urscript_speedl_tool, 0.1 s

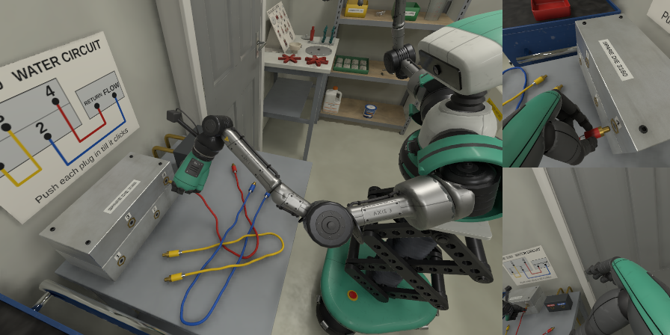R 288 133 930, -55 52 -65, -82 -18 55, 96, tips 15 -12 123, 21 106 124, 4 106 125, -13 107 122, -28 104 102. L -208 503 470, -42 83 37, 31 -26 92, 3, tips 15 -33 124, 16 -57 125, 7 -45 63, -10 -42 56, -22 -41 51. Base. Camera 603, -1 68 73, 100 1 0

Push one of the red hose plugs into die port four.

speedl(in_tool([0.000, 0.000, 0.000, 0.00, 0.00, 0.00]), a=5) # right
rq_move(0) # right
set_thumb([0.000, 0.000, 0.000]) # right
set_index([0.000, 0.000, 0.000]) # right
set_middle([0.000, 0.000, 0.000]) # right
set_ring([0.000, 0.000, 0.000]) # right
set_little([0.000, 0.000, 0.000]) # right
speedl(in_tool([0.018, -0.002, 0.014, 0.00, 0.00, 0.00]), a=5) # left
rq_move(255) # left
set_thumb([0.000, 0.000, 0.000]) # left
set_index([0.000, 0.000, 0.000]) # left
set_middle([0.000, 0.000, 0.000]) # left
set_ring([0.000, 0.000, 0.000]) # left
set_little([0.000, 0.000, 0.000]) # left
set_base([0.000, 0.000, 0.00])
